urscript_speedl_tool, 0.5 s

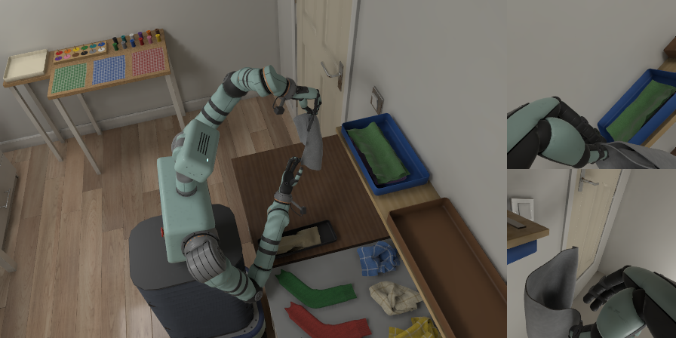R 60 1109 936, 49 -87 6, -14 -1 99, 30, tips 13 18 105, 18 61 106, 3 61 106. L 109 893 969, 26 96 6, -94 26 -21, 0, tips 13 -31 105, 18 -41 105, 7 -40 106. Base. Camera 2262, -7 76 64, 100 9 0

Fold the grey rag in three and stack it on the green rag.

speedl(in_tool([0.001, -0.001, 0.034, 0.00, 0.00, 0.00]), a=5) # right
rq_move(159) # right
set_thumb([0.000, 0.000, 0.000]) # right
set_index([0.000, 0.000, 0.000]) # right
set_middle([0.000, 0.000, 0.000]) # right
speedl(in_tool([0.000, 0.000, 0.000, 0.00, 0.00, 0.00]), a=5) # left
rq_move(255) # left
set_thumb([0.000, 0.000, 0.000]) # left
set_index([0.000, 0.000, 0.000]) # left
set_middle([0.000, 0.000, 0.000]) # left
set_base([0.000, 0.000, 0.000])
